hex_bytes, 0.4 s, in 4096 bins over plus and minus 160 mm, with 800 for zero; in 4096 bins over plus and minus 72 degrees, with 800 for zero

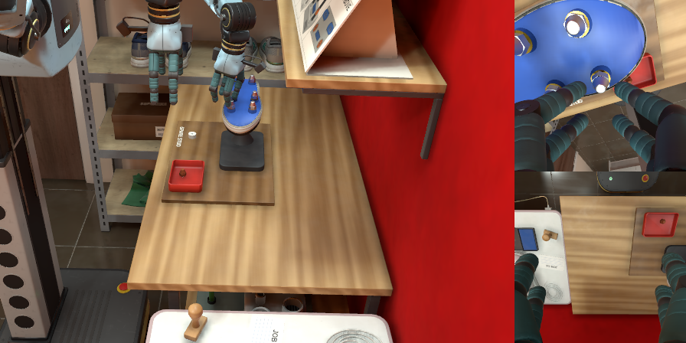R -159 522 1060, 0 100 0, -2 0 100, 112, tips 19 -66 131, 19 66 131, -19 66 131, -19 -66 131. L -52 691 1341, -13 99 5, -36 1 -93, 25, tips 19 21 131, 19 -21 131, -19 -20 131, -19 20 131. Base. Camera 940, 3 57 82, 100 -5 0

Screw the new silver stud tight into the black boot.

8008008008008008000008008008008008008008008008008008008008528A57F374D7F72D9C658008008008008008008007F4801800800800800800800
